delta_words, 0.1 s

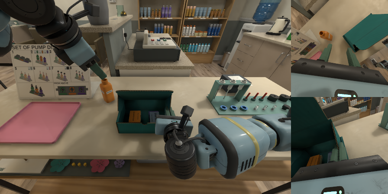R 93 325 327, 4 22 97, 100 5 -6, 2. L -152 157 338, 14 85 51, 63 32 -71, 48. Base. Camera 1224, 0 62 78, 100 0 0

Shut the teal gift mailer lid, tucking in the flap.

R right 1 down 2 away 1 tipnear 1 close 2 L right 29 up 2 away 8 tipnear 3 cw 7 tipleft 5 open 7
